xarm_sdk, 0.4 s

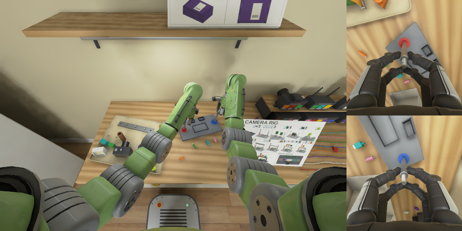R 633 -326 980, 1 0 -100, 99 -10 1, 9, tips 19 -13 145, 18 12 146, -18 5 143, -18 -5 142. L 559 -95 980, 0 0 -100, 92 -40 0, 9, tips 19 12 146, 18 -13 146, -18 -6 143, -18 4 143. Base. Head 0 52. Camera 111 -2 1623, 61 0 -79, 0 -100 0
right.set_servo_cartesian([632.5, -325.7, 979.5, 179.3, 0.2, 84.1])
right.set_gripper_position(57)
right.move_thumb(19.1, -12.7, 145.0)
right.move_index(18.4, 11.8, 145.7)
right.move_middle(-18.4, 4.7, 142.6)
right.move_ring(-18.4, -4.6, 142.3)
left.set_servo_cartesian([559.0, -95.3, 979.7, -179.7, -0.1, 66.5])
left.set_gripper_position(60)
left.move_thumb(19.1, 12.0, 145.7)
left.move_index(18.4, -12.9, 146.0)
left.move_middle(-18.4, -5.5, 142.6)
left.move_ring(-18.4, 3.9, 142.7)
base.move(0.0, 0.0, 0.0)
head.move(0.0, 52.1)

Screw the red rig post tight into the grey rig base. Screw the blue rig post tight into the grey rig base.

right.set_servo_cartesian([621.3, -320.6, 980.0, 179.4, 0.2, 42.2])
right.set_gripper_position(0)
right.move_thumb(18.1, 16.8, 126.5)
right.move_index(18.4, -31.1, 114.8)
right.move_middle(-18.4, -28.3, 117.7)
right.move_ring(-18.4, 28.0, 117.5)
left.set_servo_cartesian([548.7, -84.9, 980.8, -179.3, -0.3, 24.4])
left.set_gripper_position(0)
left.move_thumb(18.9, -16.1, 128.8)
left.move_index(18.4, 27.0, 119.1)
left.move_middle(-18.4, 24.5, 121.7)
left.move_ring(-18.4, -26.5, 120.8)
base.move(0.1, -0.1, 0.0)
